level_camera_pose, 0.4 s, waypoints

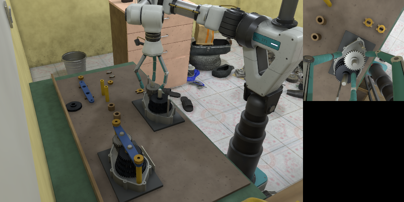R 12 579 949, 0 100 0, 93 0 37, 74, tips 0 -43 199, 38 22 199, -37 22 199. Base. Camera 1563, 1 57 82, 100 -1 0
R503645487500600500593500537074t500500500i500500500m500500500 B500500500

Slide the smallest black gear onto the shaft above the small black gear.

R503635487500600500593500537073m499500500
